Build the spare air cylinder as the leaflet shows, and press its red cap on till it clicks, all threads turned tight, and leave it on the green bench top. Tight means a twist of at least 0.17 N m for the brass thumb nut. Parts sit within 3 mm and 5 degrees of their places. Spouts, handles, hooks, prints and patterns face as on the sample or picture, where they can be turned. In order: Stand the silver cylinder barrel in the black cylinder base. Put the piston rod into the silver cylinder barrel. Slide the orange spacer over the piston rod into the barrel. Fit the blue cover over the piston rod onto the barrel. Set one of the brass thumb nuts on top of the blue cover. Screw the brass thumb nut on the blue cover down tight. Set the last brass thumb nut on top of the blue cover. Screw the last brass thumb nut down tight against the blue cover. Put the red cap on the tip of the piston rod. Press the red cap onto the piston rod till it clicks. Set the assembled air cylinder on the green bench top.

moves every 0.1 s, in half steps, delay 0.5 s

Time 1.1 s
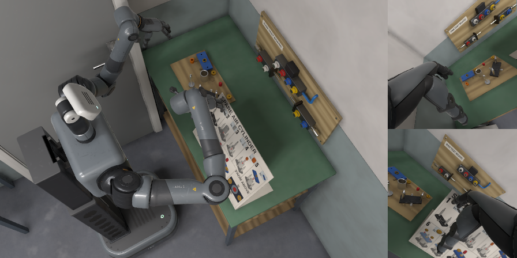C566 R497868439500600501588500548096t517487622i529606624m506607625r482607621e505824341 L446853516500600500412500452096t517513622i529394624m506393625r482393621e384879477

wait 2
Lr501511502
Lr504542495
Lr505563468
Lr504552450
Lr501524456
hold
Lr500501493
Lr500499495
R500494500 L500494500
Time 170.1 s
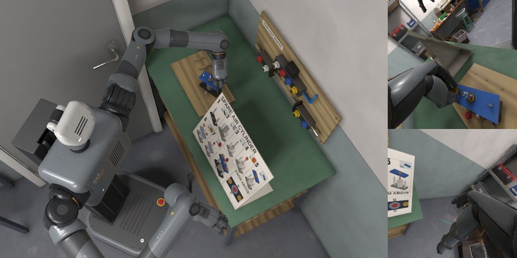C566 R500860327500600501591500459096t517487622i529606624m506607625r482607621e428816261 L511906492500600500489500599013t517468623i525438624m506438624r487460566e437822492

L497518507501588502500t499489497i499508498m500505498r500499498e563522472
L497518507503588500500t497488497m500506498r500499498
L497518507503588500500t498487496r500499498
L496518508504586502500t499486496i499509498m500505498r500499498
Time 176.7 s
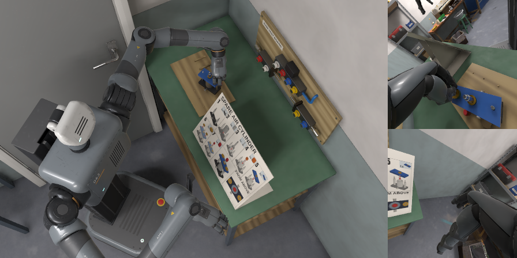C566 R501860327500600501591500459096t517487622i529606624m506607625r482607621e428816261 L510906495500600500491500600000t518453618i524443623m506442623r487460559e437821492

L496530508500546503500r500501504
R505500504 L497530507501560502500r500501503
R505500504 L496530505501568502500r500501502
L495530506501570502500m500499500r500500502
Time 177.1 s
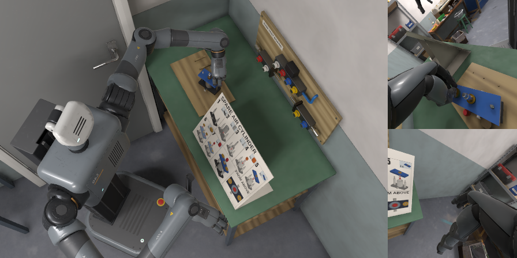C566 R500860326501600501591500459096t517487622i529606624m506607625r482607621e428816261 L510906495501600500492500600000t518454618i525441624m506440624r487458556e438822492

R506500508 L496530508500568503500t499511505i500502500m500500499
L497528510500566503500
L499528508501554502500t499512506
L499528508501540502500
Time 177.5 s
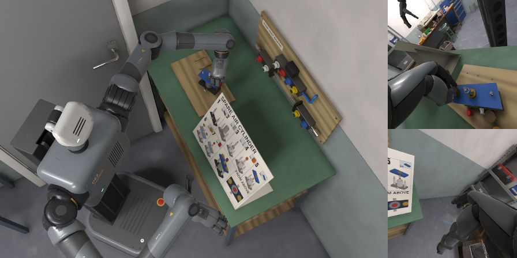C566 R500860326501600501591500459096t517487622i529606624m506607625r482607621e427816261 L510907495501600500523500597000t519453617i525439624m506441624r487459561e445826489

L497528507500522500500
hold
hold
L499528508
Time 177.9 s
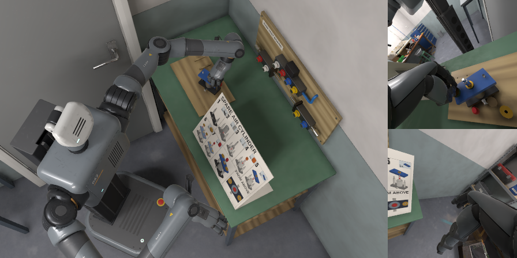C566 R500860326501600501591500459096t517487622i529606624m506607625r482607621e427816261 L510907495501600500567500574000t518451616i525438624m506441623r487459563e453829485

Le503504498
hold
hold
L497520507
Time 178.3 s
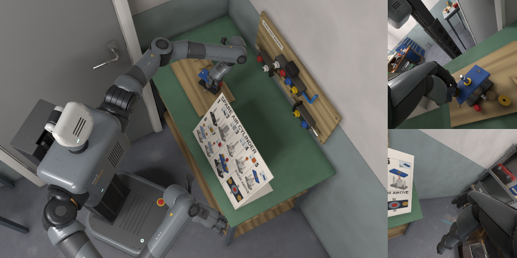C566 R500860326501600501591500459096t517487622i529606624m506607625r482607621e428816261 L510907495501600500580499560000t518450616i525438625m506441623r487459563e454829484

L497512507
L499504508t500516507i500500499m500498501r500501501
L500498507t500521506i501495500m500493501r500501503
L500496507t500523506i501491501m500490502r500501503
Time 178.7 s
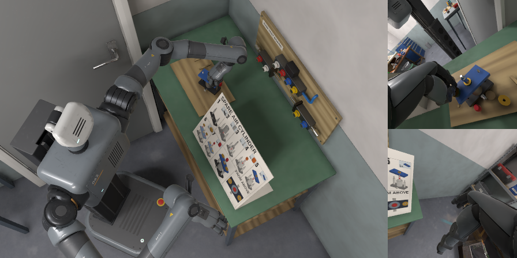C566 R500860326501600501591500459096t517487622i529606624m506607625r482607621e428816261 L510907495501600500580499560000t518450616i525438625m506441623r487459563e455828485

L501498504t501522505m500492501
Lt500514502r500500501
Lt500505500
R498500497 L500498497t500501500
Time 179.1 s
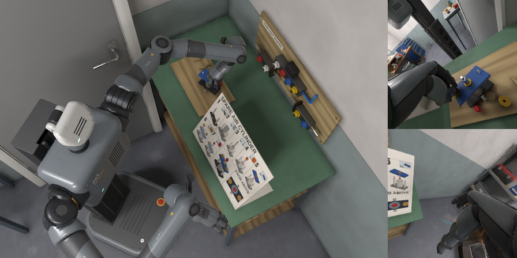C566 R500860326500600501591500459096t517487622i529606624m506607625r482607621e428816261 L510906496500600500580500560000t517452618i525440624m506440623r487459563e454827485

Lt500499500
hold
Lt500499500
hold
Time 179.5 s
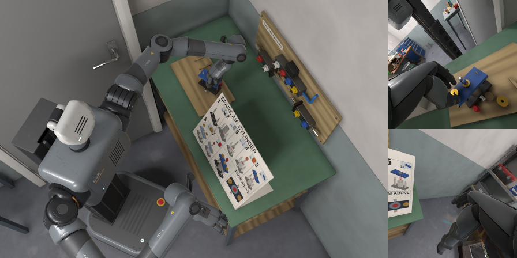C566 R501860327500600500591500459096t517487622i529606624m506607625r482607621e428816261 L510905497500600500580500561029t517476624i526431625m506431625r487460566e453826486

R501502502 L498500501
L498496501
R500500500 L500476500
L500456500500498500500t500502500i500497500m500498500
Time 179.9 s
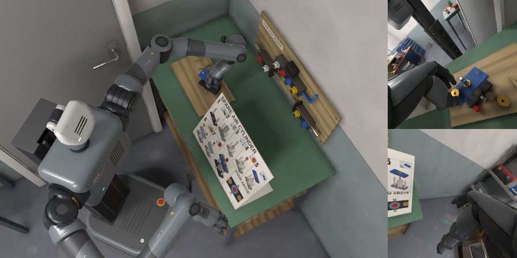C566 R500860327500600500591500459096t517487622i529606624m506607625r482607621e427816261 L510905496500600500580500560030t517477624i526431625m506430625r487460566e453826486

L499446506500482500500t500505500i501495500m500495500
L498448514498462501500
L497468524498444501500
L497492530500432500500i500499500e483488510
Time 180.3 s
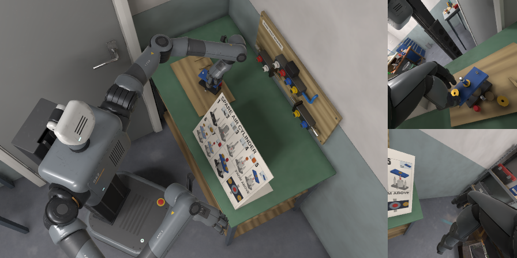C566 R501860327500600500591500459096t517487622i529606624m506607625r482607621e428816261 L510905496500600500580500560029t517476624i526431625m506430625r487460566e453826486

L496502532500428500500e475486510
L497500534499428498500
L496500532499426498500
L495502531500426500500
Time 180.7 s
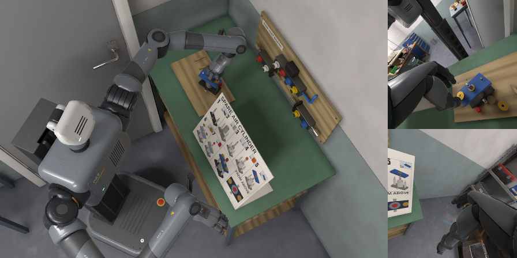C566 R501860327500600501591500459096t517487622i529606624m506607625r482607621e428816261 L510895498500600500570500571037t517480624i526427625m506426625r487460566e451820488

L497502530500428500500
L498502531499428498500
L496502532499428498500
L493502532499426498500e425508509
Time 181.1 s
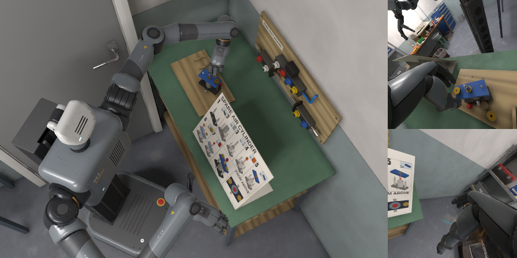C566 R501860327500600500591500459096t517487622i529606624m506607625r482607621e428816261 L509894504500600500525500597039t517481624i526426625m506425625r487460566e446817490

L494500529499426498500e415528505
L493502532499428498500e421536500
L494512529500432500500e435538495
L496524525500440500500e445548488
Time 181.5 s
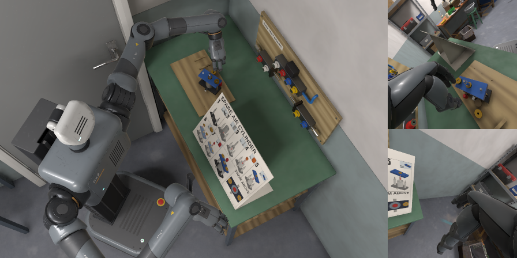C566 R501860327500600500591500459096t517487622i529606624m506607625r482607621e428816261 L509894511500600500470500595039t517481624i526426625m506425625r487460566e435815493

L499550516502462499500e472562485
L499576506502484499500e498566484
L500590500e517556486
L500588500e526546489
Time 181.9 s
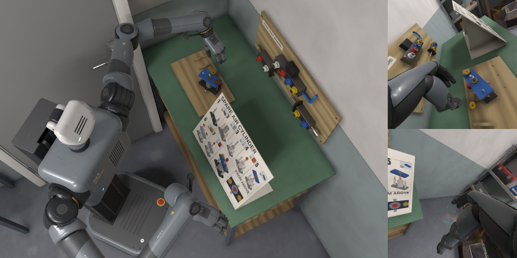C566 R500860327500600500591500459096t517487622i529606624m506607625r482607621e428816261 L508895518500600500424500566039t517481624i526426625m506425625r487460566e420819494

L497574500
L497556500
L499530498
hold
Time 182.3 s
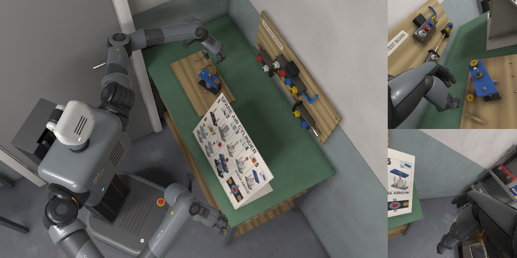C566 R500860327500600501591500459096t517487622i529606624m506607625r482607621e428816261 L507905522500600500408500540039t517481624i526426625m506425625r487460566e413831491

hold
hold
hold
hold
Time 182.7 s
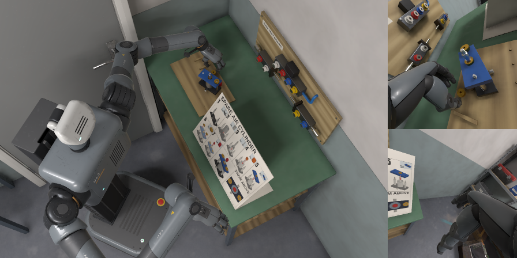C566 R501860327500600500591500459096t517487622i529606624m506607625r482607621e428816261 L508921521500600500408500540039t517481624i526426625m506425625r487460566e418839489

hold
L498514497
L497528492
L497530495
L499524498t500497500i500503500m500503500
L499516498t500491500i499509500m500509500
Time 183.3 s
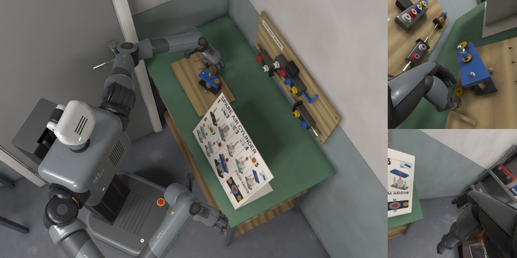C566 R501860327500600500591500459096t517487622i529606624m506607625r482607621e428816261 L507922521500600500408500540039t517481624i526426625m506425625r487460566e418840488

Lt500493500i499507500m500507500
Lt500495499i500503499m500502499
L500498500t500499500i500503500m500502500
Lt500497500i500505500m500505500
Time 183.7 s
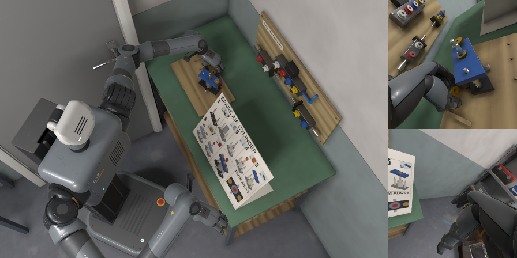C566 R501860327500600500591500459096t517487622i529606624m506607625r482607621e428816261 L507927520500600500408500540039t517481624i526426625m506425625r487460566e419842487

Li500504500m500504500
Lt500496500i500503500m500504500
Lt500498499m500501499
Lt500493498i500504499m500503499r500500498
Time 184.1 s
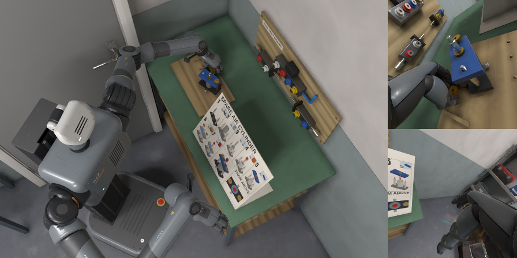C566 R501860327500600500591500459096t517487622i529606624m506607625r482607621e428816261 L507929520500600500408500540024t517473623i525433624m506432624r487460566e420844487

Lt501488497i499506498m500505498r500500497
Lt501488497i499507498m500506498
Lt501488497m500507498r500500497
Lr500500497
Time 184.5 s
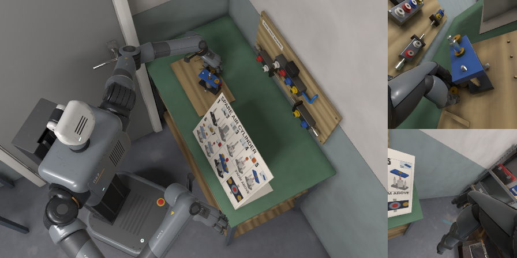C566 R501860327500600500591500459096t517487622i529606623m506607625r482607621e428816261 L507928520500600500408500540019t517472624i525436625m506436625r487460566e420844487

hold
Lr500500497
hold
L500496500
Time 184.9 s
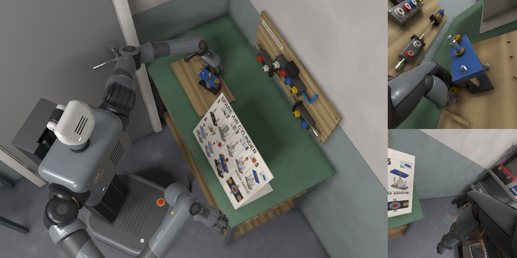C566 R501860327500600500591500459096t517487622i529606624m506607625r482607621e428816261 L507928520500600500408500540017t517470623i525437625m506437624r487460564e420844487

L500482500r500499498
L500462500
L500438500
L500420497r500499499e474452519
L500404497500496500500e470442519
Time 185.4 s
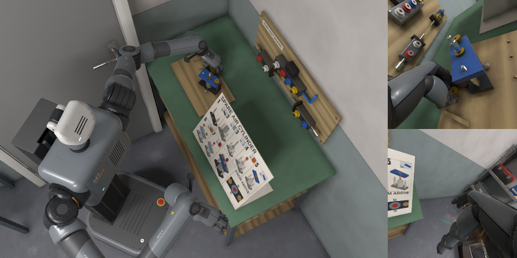C566 R501860327500600500591500459096t517487622i529606624m506607625r482607621e428816261 L507928520500600500408500540017t517471623i525438625m506437625r487460560e420844487

L499406496498486501500e462448512
L494438492498464501500e447478498
L486476488497442500500e434514483
L485496486499430498500e435548468
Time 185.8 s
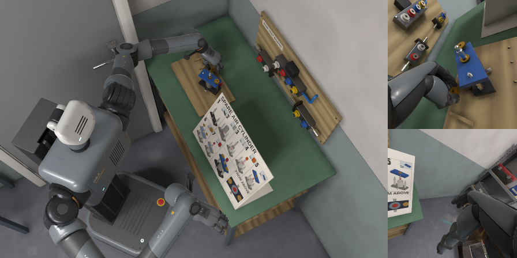C566 R501860327500600500591500459096t517487622i529606624m506607625r482607621e428816261 L507921520500600500408500540017t517471623i525438625m506437625r487459558e416840488

L487500485499428498500e447574454
L488502484499428498500e462576451
L487504485500428500500e477570450
L488502484500426500500e491568453
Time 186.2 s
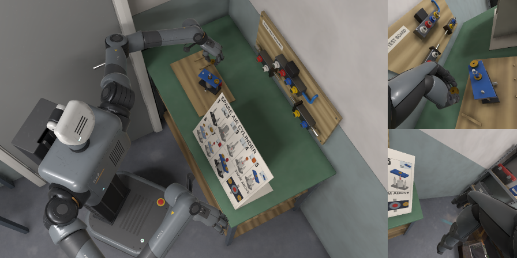C566 R501860327500600500591500459096t517487622i529606624m506607625r482607621e428816261 L506903519499600501404499527017t517471623i525438625m506437625r487458557e408830491

L490502485500426500500
L488504487500428500500
L488504487500428500500
L487506485500428503500
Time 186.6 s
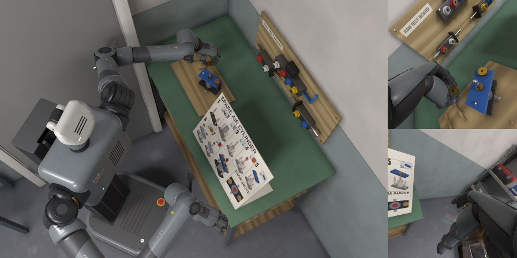C566 R500860327500600500591500459096t517487622i529606624m506607625r482607621e428816261 L503902517500600500403500474017t517471623i525438625m506437625r487458557e396843482

L487504485500426503500
L488504487500426503500e551538476
L488504487500428503500e556532479
L488504487500430503500e560530477
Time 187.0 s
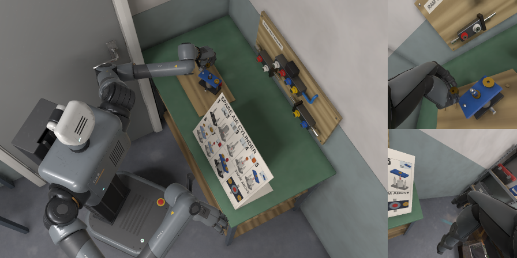C566 R501860327500600500591500459096t517487622i529606623m506607625r482607621e428816261 L501902514501600500431501428017t517471623i525438625m506437625r487458557e396857473

L489504488498434501500e560528477
L492508489498448501500
L494510492500466503500
L498506497500482503500
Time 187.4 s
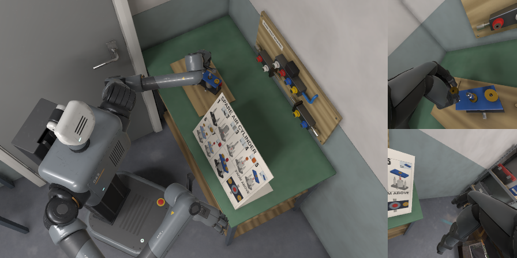C566 R501860327500600500591500459096t517487622i529606624m506607625r482607621e428816261 L498902511501600500479500402017t517471623i525438625m506437625r487458557e404867465

hold
hold
hold
hold
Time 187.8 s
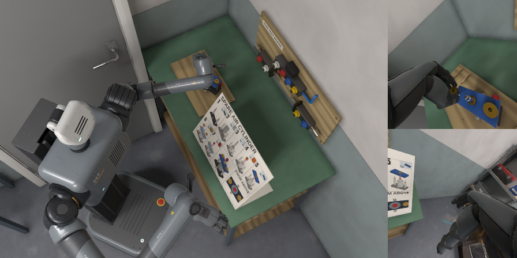C566 R501861327500600500591500459096t517487622i529606624m506607625r482607621e428816261 L496903509501600500526500403017t517471623i525438625m506437625r487458557e415872460

hold
hold
L502506503
L503514505
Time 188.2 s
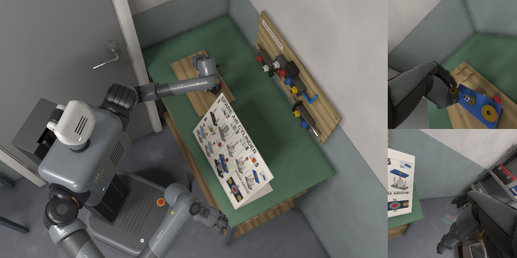C566 R501860327500600500591500459096t517487622i529606624m506607625r482607621e428816261 L495903508500600500533500406017t517471623i525438625m506437625r487458557e418873459

L502516503
L501512502
L500508500
hold
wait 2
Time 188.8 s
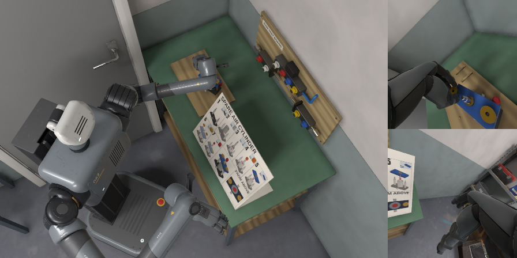C566 R501860327500600500591500459096t517487622i529606624m506607625r482607621e428816261 L496905509500600500533500406017t517471623i525438625m506437625r487458557e418873459

L500504500500514500500
L499504498500532500500
L499504498498564501500e427474522
L497504500498594501500
L497502500500608500500
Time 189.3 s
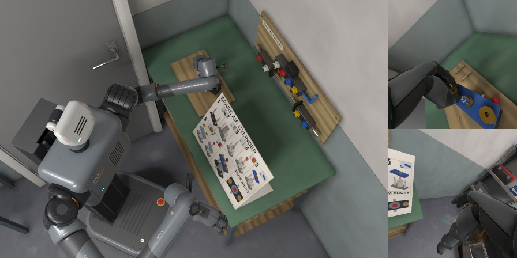C566 R500860327500600501591500459096t517487622i529606624m506607625r482607621e428816261 L496906509500600500533500406017t517471623i525438625m506437625r487458557e419873459

L497502500499612498500e404428537
L497500500499612498500
L496500501499608498500
L497498502499600498500
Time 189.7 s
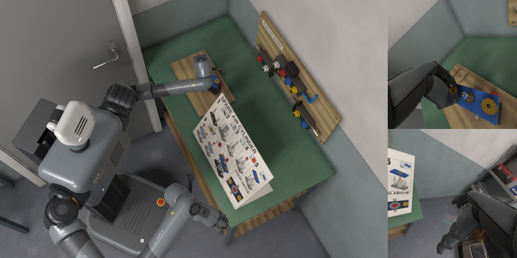C566 R501860327500600501591500459096t517487622i529606624m506607625r482607621e428816261 L496906509500600500509500400017t517471623i525438625m506437624r487458557e411871462

L498498504500592500500
L498498504502576499500
L499498506500554497500e513444532
L500498503499532498500
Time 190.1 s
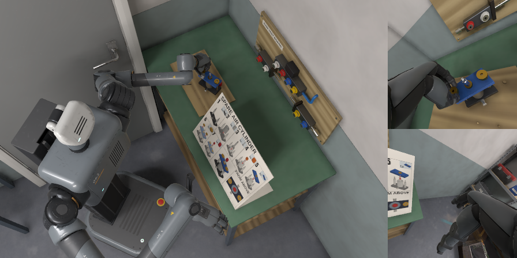C566 R500860327500600501591500459096t517487622i529606624m506607625r482607621e428816261 L496907509499600500434500425017t517471623i525438625m506438624r487458557e391856470

Le504498502
hold
L501498502
hold
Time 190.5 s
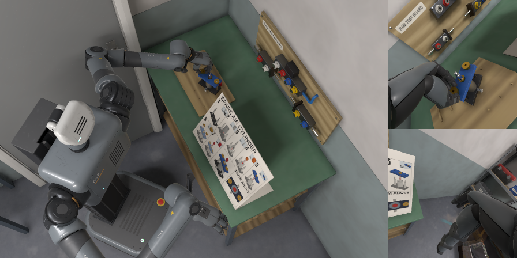C566 R500860327500600501591500459096t517487622i529606624m506607625r482607621e428816261 L495907509499600500401499483017t518471623i525438625m506438624r487458557e388834483

hold
hold
Lt500494499i500503499m500502499
Lt500501500i500501500m500501500
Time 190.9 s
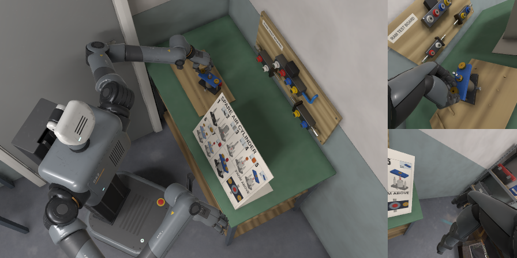C566 R501860327500600500591500459096t517487622i529606623m506607625r482607621e428816261 L495907509500600500400500497017t518471623i525438625m506438624r487458557e389832484

Li500499500m500499500
Lt500501500i500498500m500498500
Lt500501500i500497500m500497500
Lt500502500i500497500m500497500
Lt499504500i500495500m500495500r500501504
Lr500501505
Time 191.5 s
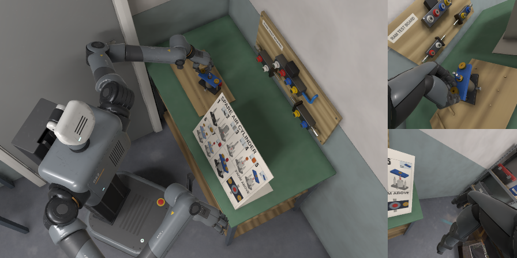C566 R501860327500600500591500459096t517487622i529606624m506607625r482607621e428816261 L495907509500600500400500497019t518472624i525437625m506437625r487458557e390832484

Lt499501500r500502506
Lr500501506
L499500498500496500500e495512493
L499498498500486500500e489534481
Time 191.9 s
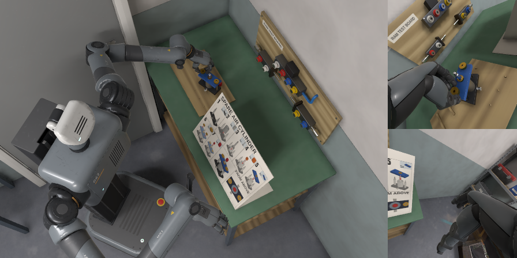C566 R501860327500600500591500459096t517487622i529606624m506607625r482607621e428816261 L495907509500600500400500497024t518475624i525434625m506434625r487458557e390832484

L500498500500464500500e484560464
L500500500500434500500
L500500497500412500500r500500501
L503500498500398500500
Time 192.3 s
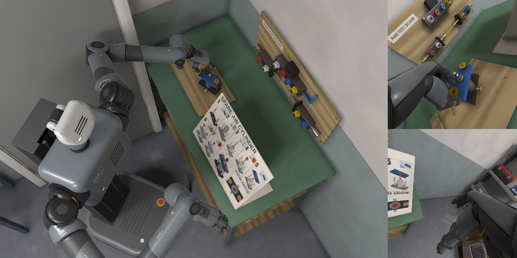C566 R501860327500600500591500459096t517487622i529606624m506607625r482607621e428816261 L495907509500600500400500497029t517476624i526431625m506431625r487460565e390832484

L504500499501390502500
L504502499501386502500
L506502501501386502500
L504502502501386502500e610558465
